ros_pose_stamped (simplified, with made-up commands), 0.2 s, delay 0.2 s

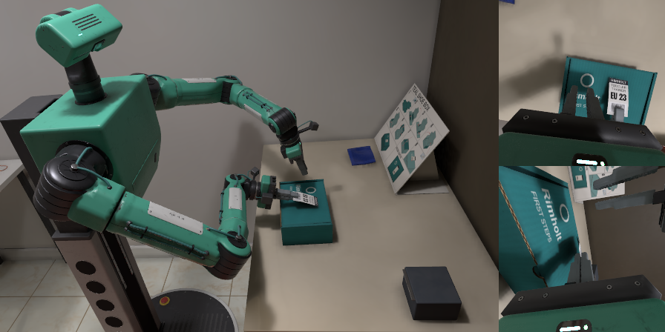R 550 161 124, 96 4 -26, 26 1 96, 0. L 586 257 167, 31 1 -95, 4 -100 0, 17. Base. Camera 583 -860 940, -14 82 -55, 99 9 -12
right_pose: {position: {x: 0.5498, y: 0.1612, z: 0.1243}, orientation: {x: 0.550, y: 0.574, z: 0.439, w: 0.419}}
right_gripper: {position: 0.0003}
left_pose: {position: {x: 0.5865, y: 0.2573, z: 0.1668}, orientation: {x: -0.988, y: -0.020, z: -0.154, w: 0.003}}
left_gripper: {position: 0.0171}
base: {forward: 0.0000, left: 0.0000, turn_left: 0.000}

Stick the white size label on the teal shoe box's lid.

right_pose: {position: {x: 0.5492, y: 0.1566, z: 0.1071}, orientation: {x: 0.550, y: 0.574, z: 0.439, w: 0.419}}
right_gripper: {position: 0.0000}
left_pose: {position: {x: 0.6068, y: 0.1955, z: 0.1555}, orientation: {x: -0.999, y: -0.020, z: -0.032, w: 0.002}}
base: {forward: 0.0000, left: 0.0000, turn_left: -0.001}
